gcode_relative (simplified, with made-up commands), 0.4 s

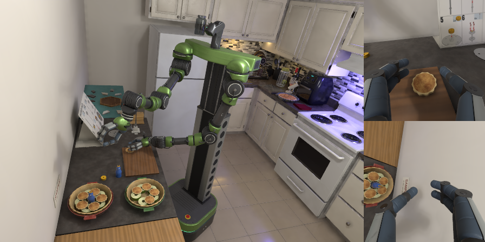R 865 49 1281, 88 1 -48, 48 -6 87, 26, tips 0 -22 145, 12 21 147, -12 21 146. L 482 -263 919, 79 -54 -28, -60 -79 -16, 62, tips 0 40 146, 12 -39 146, -12 -39 147. Camera 1327 875 1916, -68 -56 -47, -68 72 13

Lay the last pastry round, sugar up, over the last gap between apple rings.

T1 G91 G1 X0.0 Y0.0 Z0.0 A0.0 B0.0 C0.0 S26.8
T2 G91 G1 X0.3 Y0.6 Z-24.8 A0.0 B0.0 C0.0 S53.4
T2 M100 (thumb) 0.0 -6.0 0.0
T2 M100 (index) 0.0 5.8 0.0
T2 M100 (middle) 0.0 5.8 0.0
